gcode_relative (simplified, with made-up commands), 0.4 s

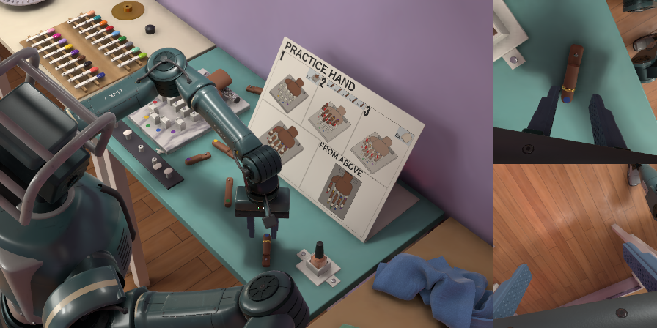R 57 -589 950, 0 0 -100, 0 100 0, 110. L 433 -24 838, 0 0 -100, -88 47 0, 36. Base. Camera 32 -912 2045, 27 65 -72, 91 -41 -3

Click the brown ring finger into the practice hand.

T2 G91 G1 X9.9 Y9.3 Z-15.0 A0.0 B0.0 C0.7 S31.2
